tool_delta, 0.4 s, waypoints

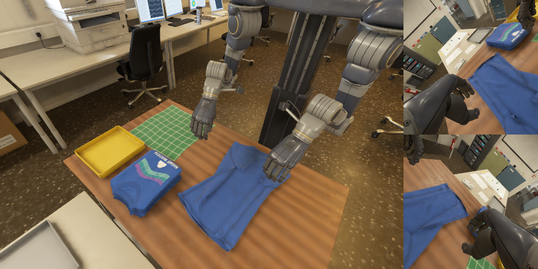R 25 526 579, 0 100 0, -41 0 -91, 33, tips 15 23 125, 21 71 125, 4 70 125, -12 71 122, -28 73 109. L 242 526 401, 0 100 1, 81 0 58, 33, tips 15 -23 125, 21 -70 125, 4 -71 125, -12 -71 122, -28 -73 109. Base. Camera 1514, 1 68 73, 100 -1 0

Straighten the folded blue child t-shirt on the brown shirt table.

R499504532500500498501t500499500i500500500m500500500r500500500l500501500 L503500532500500500501t500500500i500500500m500500500r500500500l500499500
